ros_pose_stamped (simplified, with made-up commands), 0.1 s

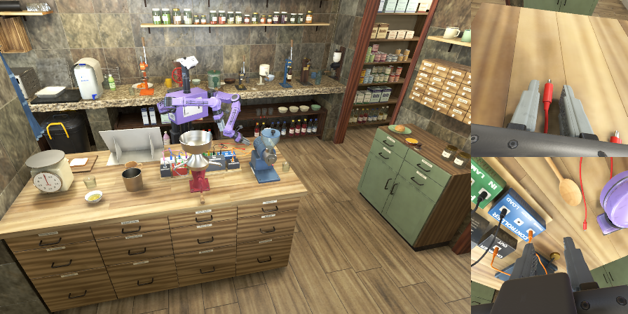R 605 -32 226, 22 15 -96, -58 82 0, 38. L 627 226 21, 49 68 -55, 81 -59 0, 28. Base. Camera 2091 -1153 1128, -65 55 -53, 64 77 1
right_pose: {position: {x: 0.6055, y: -0.0324, z: 0.2257}, orientation: {x: -0.301, y: 0.944, z: 0.040, w: 0.131}}
right_gripper: {position: 0.0377}
left_pose: {position: {x: 0.6271, y: 0.2256, z: 0.0206}, orientation: {x: -0.784, y: -0.399, z: -0.424, w: 0.218}}
left_gripper: {position: 0.0285}
base: {forward: 0.0000, left: 0.0000, turn_left: 0.000}

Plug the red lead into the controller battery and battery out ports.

right_pose: {position: {x: 0.6054, y: -0.0326, z: 0.2257}, orientation: {x: -0.301, y: 0.944, z: 0.040, w: 0.131}}
left_pose: {position: {x: 0.6284, y: 0.2273, z: 0.0161}, orientation: {x: -0.785, y: -0.396, z: -0.425, w: 0.216}}
